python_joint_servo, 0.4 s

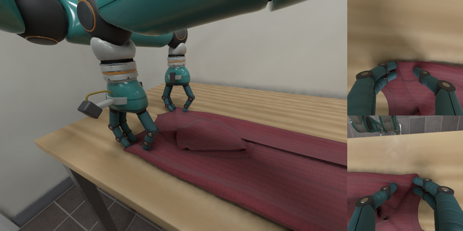R joints 104 -7 -81 62 83 -84 0, 358 218 21, 2 -5 -100, -1 100 -5, 34, tips 0 -26 146, 12 25 147, -12 25 147. L joints 78 47 -58 71 -102 86 -52, 582 210 19, -1 -6 -100, 1 -100 6, 34, tips 0 26 146, 12 -25 147, -12 -25 146. Torso joints 449. Base. Head 26 29. Camera 187 40 218, 79 38 -48, 43 -90 0
right.servo_j([1.808, -0.120, -1.414, 1.081, 1.442, -1.468, -0.001])
right.gripper.move(0.034)
right.move_thumb(0.000, -0.026, 0.146)
right.move_index(0.012, 0.025, 0.147)
right.move_middle(-0.012, 0.025, 0.147)
left.servo_j([1.368, 0.825, -1.004, 1.241, -1.775, 1.503, -0.907])
left.gripper.move(0.034)
left.move_thumb(0.000, 0.026, 0.146)
left.move_index(0.012, -0.025, 0.147)
left.move_middle(-0.012, -0.025, 0.146)
torso.move(0.449)
base.move(0.000, 0.000, 0.000)
head.move(0.450, 0.498)

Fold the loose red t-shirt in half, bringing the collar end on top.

right.servo_j([1.802, -0.125, -1.419, 1.073, 1.438, -1.463, -0.005])
right.gripper.move(0.036)
right.move_thumb(0.000, -0.027, 0.145)
right.move_index(0.012, 0.026, 0.147)
left.servo_j([1.367, 0.822, -1.006, 1.235, -1.777, 1.500, -0.910])
left.gripper.move(0.035)
left.move_thumb(0.000, 0.026, 0.145)
left.move_middle(-0.012, -0.026, 0.146)
